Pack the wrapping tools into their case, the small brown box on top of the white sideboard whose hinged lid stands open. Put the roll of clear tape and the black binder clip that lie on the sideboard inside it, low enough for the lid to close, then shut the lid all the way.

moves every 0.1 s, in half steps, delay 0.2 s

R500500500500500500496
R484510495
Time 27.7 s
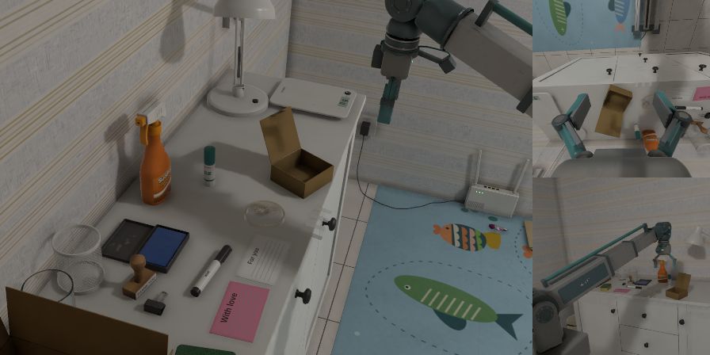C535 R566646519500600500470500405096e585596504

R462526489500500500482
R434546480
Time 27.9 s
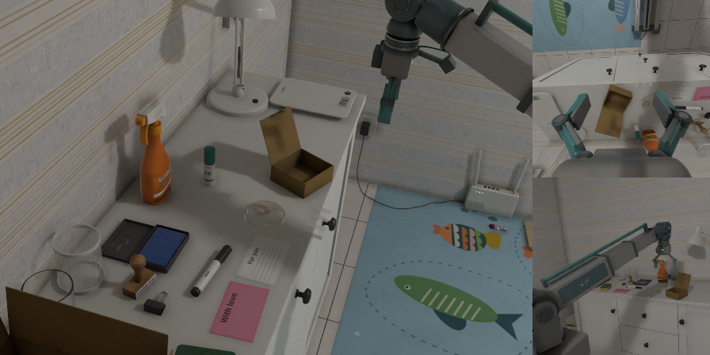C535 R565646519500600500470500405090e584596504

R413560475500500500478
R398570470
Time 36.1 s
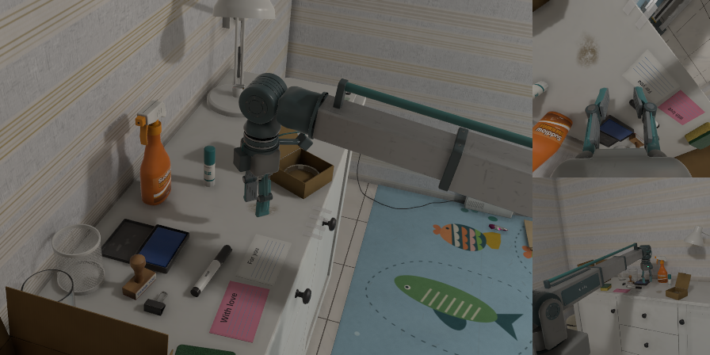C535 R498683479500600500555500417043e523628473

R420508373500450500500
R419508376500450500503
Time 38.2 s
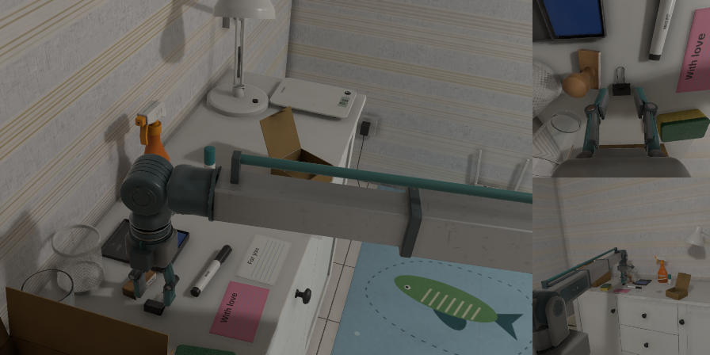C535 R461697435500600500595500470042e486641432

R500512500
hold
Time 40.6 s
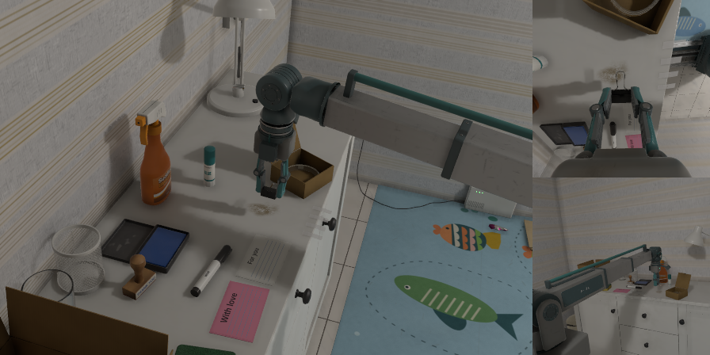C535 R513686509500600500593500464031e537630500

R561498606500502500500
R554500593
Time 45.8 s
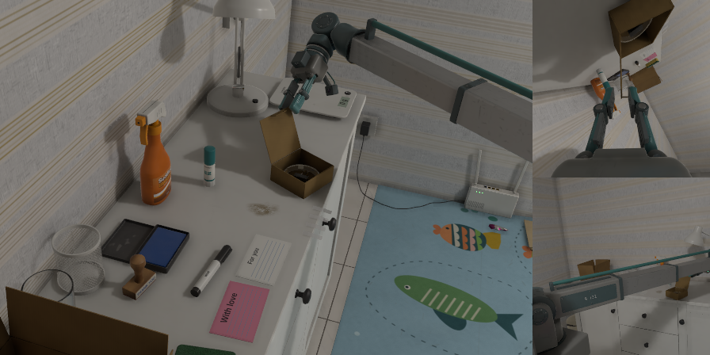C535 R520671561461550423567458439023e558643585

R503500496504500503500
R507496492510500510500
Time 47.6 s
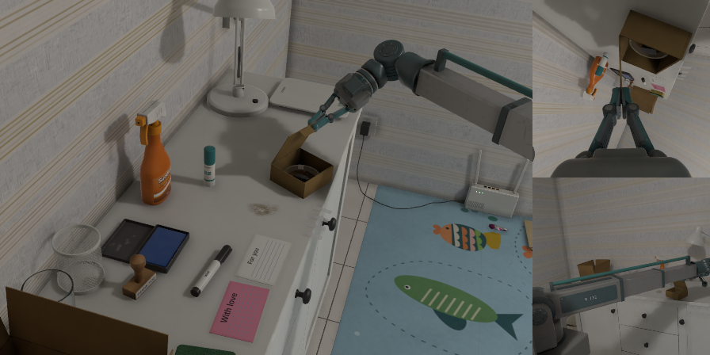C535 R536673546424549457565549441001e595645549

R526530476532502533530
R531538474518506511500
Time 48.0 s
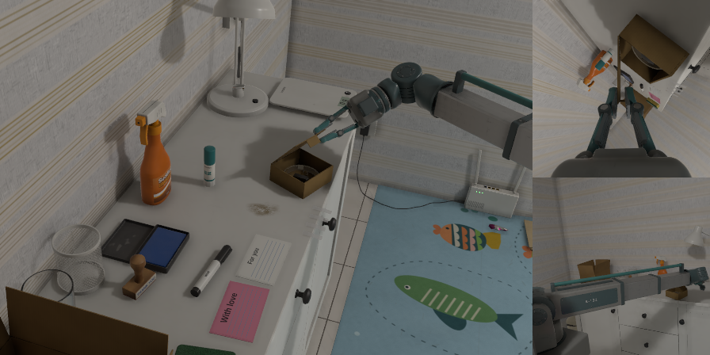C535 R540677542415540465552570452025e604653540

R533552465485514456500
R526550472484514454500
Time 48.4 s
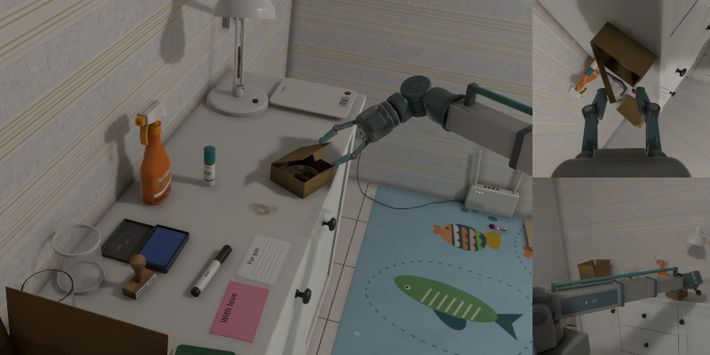C535 R546686536422555469561556444047e606653533

R507534492493506474500
R504522495
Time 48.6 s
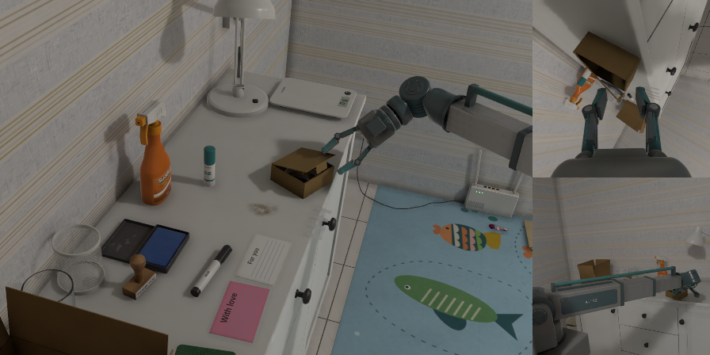C535 R547690534428562469565546440047e604653532

R502512499499502494500
hold
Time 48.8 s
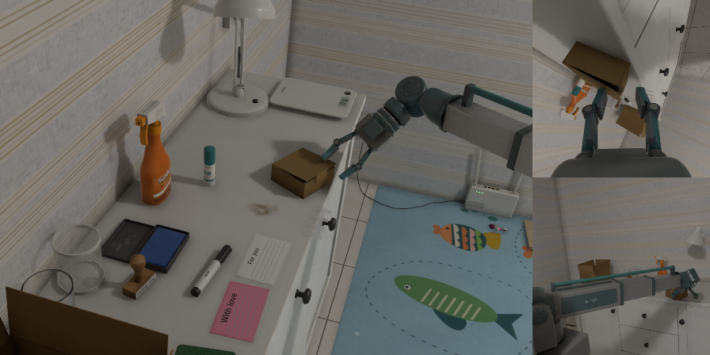C535 R548692534431565469567542439047e603653532

hold
hold
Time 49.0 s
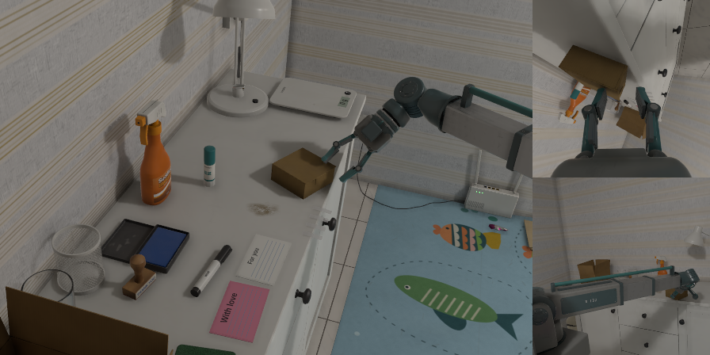C535 R548692534431566469567542438048e603653532

R506482494
R514456488499500498514
R522418478
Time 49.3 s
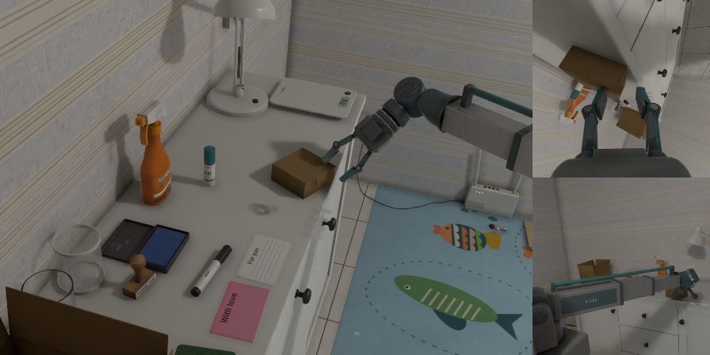C535 R548692534431566469567542439048e603653532

R528392473500500500532
R527388471
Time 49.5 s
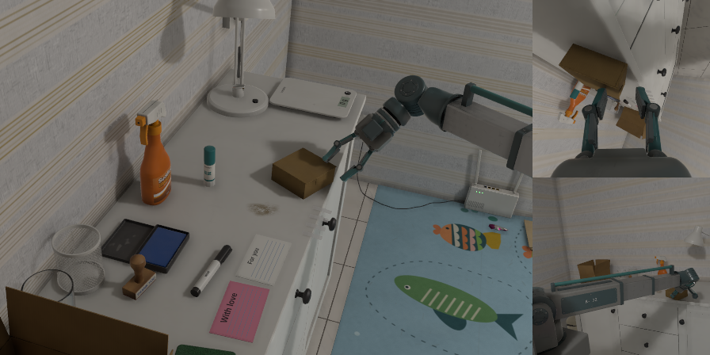C535 R549686532432566469567541438054e604648530

R527398474500500500530
R521420479
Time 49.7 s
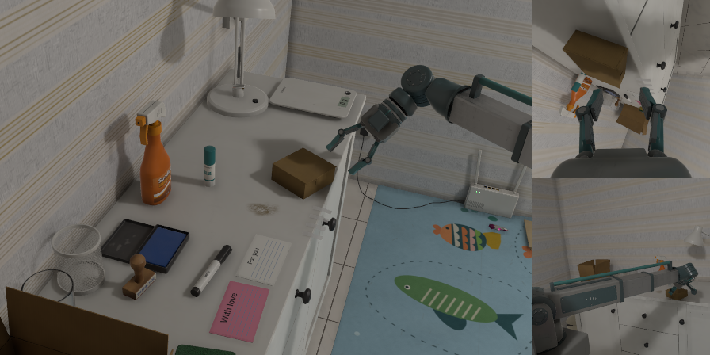C535 R551679531432566470567541438072e606639528

R515442485
R509466491498498501500
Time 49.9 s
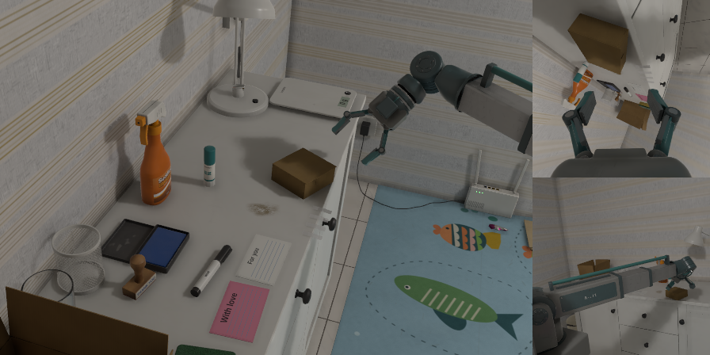C535 R553671528432566470567541438092e608633526

hold
hold
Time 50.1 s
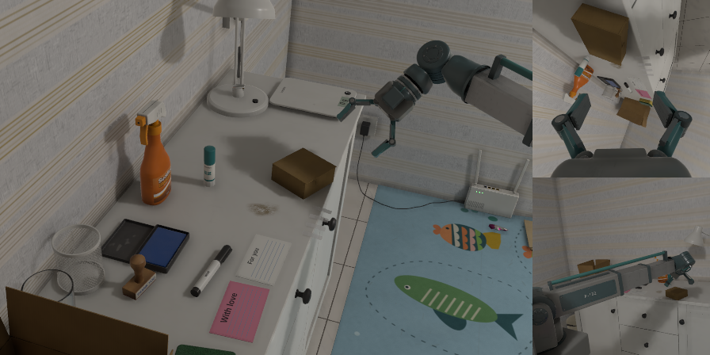C535 R555666527432566470567541438096e609630525

hold
hold
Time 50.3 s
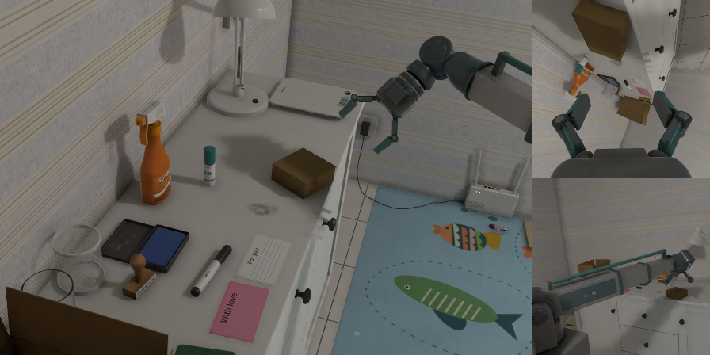C535 R555665527432566469568541439096e609629525

hold
hold
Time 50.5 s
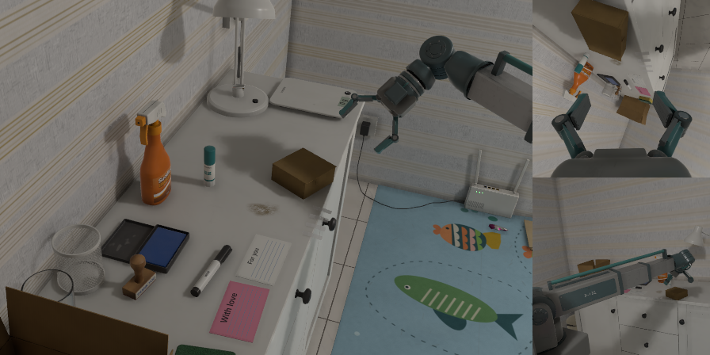C535 R555665527432566469568541439096e609629525

hold
hold
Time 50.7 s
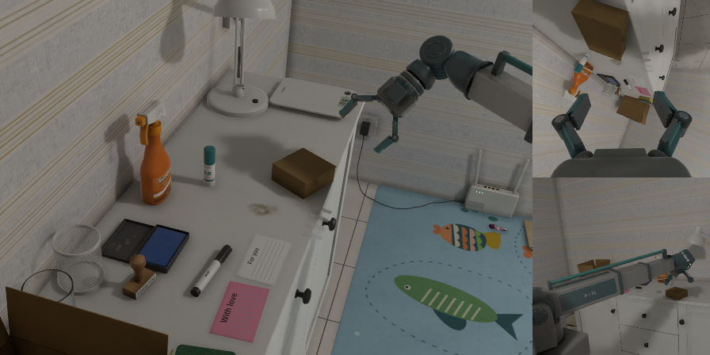C535 R555665527432566469568541439096e609630525

hold
hold
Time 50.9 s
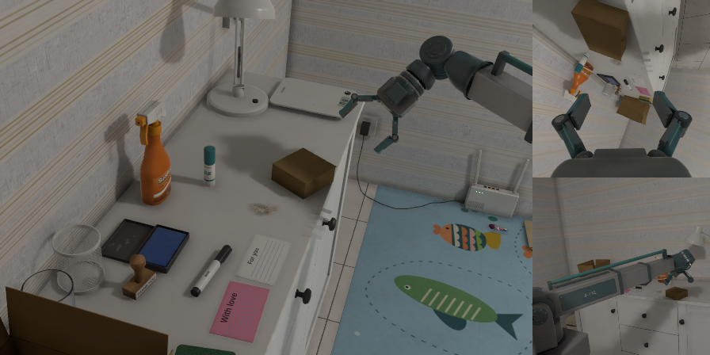C535 R555665527432566469568541439096e609630525

hold
hold
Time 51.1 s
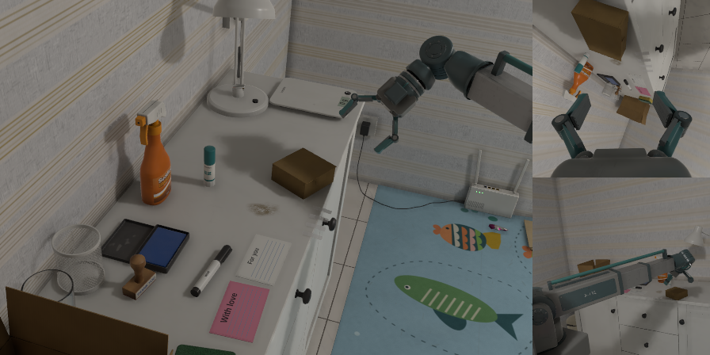C535 R555665527432566469568541439096e609630525

done
